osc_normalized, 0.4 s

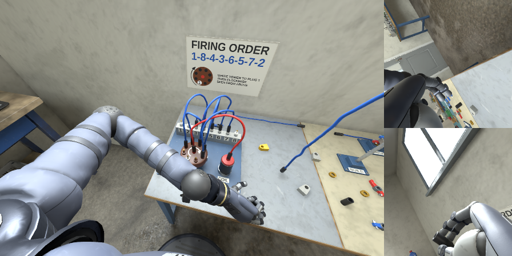R 404 -255 516, -21 98 -5, 84 21 49, 11, tips 14 34 124, 24 60 126, 6 60 125, -10 43 56, -22 42 51. L 319 -126 146, 67 -58 -45, 73 61 30, 65, tips 15 -6 124, 23 -86 125, 6 -86 125, -10 -41 66, -21 -39 59. Base. Camera 127 19 638, 65 16 -74, 24 -97 0

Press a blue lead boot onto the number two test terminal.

[-0.305, -0.055, -0.100, 0.048, 0.006, 0.061, 1.00, 0.000, 0.000, 0.000, 0.000, 0.000, 0.000, 0.000, 0.000, 0.000, 0.000, 0.000, 0.000, 0.000, 0.000, 0.000, 0.027, -0.072, -0.163, -0.011, -0.003, 0.065, -0.34, 0.000, 0.000, 0.000, 0.000, 0.000, 0.000, 0.000, 0.000, 0.000, 0.000, 0.000, 0.000, 0.000, 0.000, 0.000, 0.000, 0.000, 0.000]
